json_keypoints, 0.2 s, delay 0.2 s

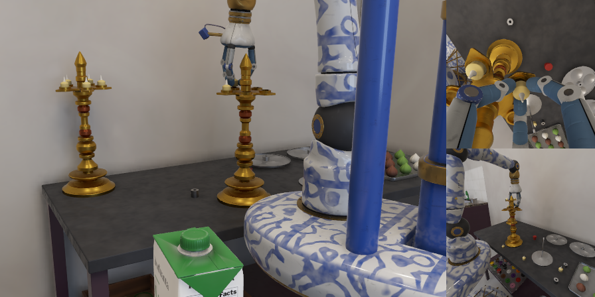R 448 -151 322, 10 1 -99, 27 -96 2, 18, tips 0 -16 146, 15 8 147, -16 9 147. Base. Camera -339 850 443, 62 -75 -24, -77 -64 0
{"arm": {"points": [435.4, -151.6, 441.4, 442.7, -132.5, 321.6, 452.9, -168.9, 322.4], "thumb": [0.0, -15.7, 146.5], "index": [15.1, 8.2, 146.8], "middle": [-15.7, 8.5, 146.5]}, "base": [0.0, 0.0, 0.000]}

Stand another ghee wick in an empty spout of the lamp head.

{"arm": {"points": [435.4, -151.2, 433.1, 442.5, -131.3, 313.3, 452.9, -169.6, 314.2], "thumb": [0.0, -17.0, 146.7], "index": [16.2, 8.7, 146.9], "middle": [-16.7, 9.0, 146.5]}, "base": [-0.1, 0.0, 0.000]}
